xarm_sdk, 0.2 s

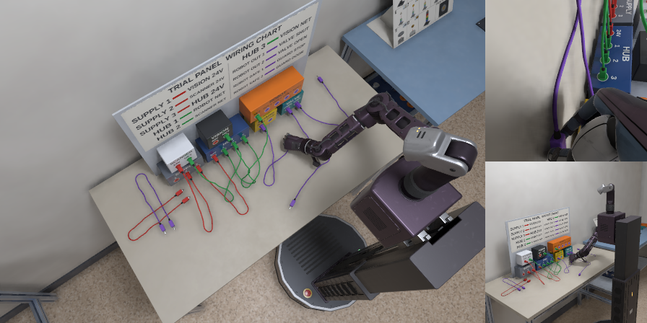R 498 -53 12, 64 -37 -67, 50 86 0, 5, tips 13 26 105, 13 48 106, 5 37 55, -9 35 49, -18 35 45. Base. Camera 80 473 1322, 32 -22 -92, -58 -81 -1
arm.set_servo_cartesian([497.5, -53.4, 12.1, -180.0, 47.9, 149.8])
arm.set_gripper_position(47)
arm.move_thumb(13.1, 25.7, 104.6)
arm.move_index(13.2, 48.4, 105.9)
arm.move_middle(5.4, 37.3, 55.5)
arm.move_ring(-8.7, 34.9, 49.2)
arm.move_little(-18.4, 34.6, 44.8)
base.move(0.0, 0.0, 0.0)

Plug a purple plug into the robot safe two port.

arm.set_servo_cartesian([497.5, -53.6, 12.0, -179.9, 47.8, 149.7])
arm.set_gripper_position(0)
arm.move_thumb(13.5, 32.5, 102.5)
arm.move_index(14.3, 41.4, 103.8)
arm.move_middle(5.4, 37.3, 54.7)
arm.move_little(-18.1, 34.6, 44.9)
base.move(0.1, 0.0, 0.0)
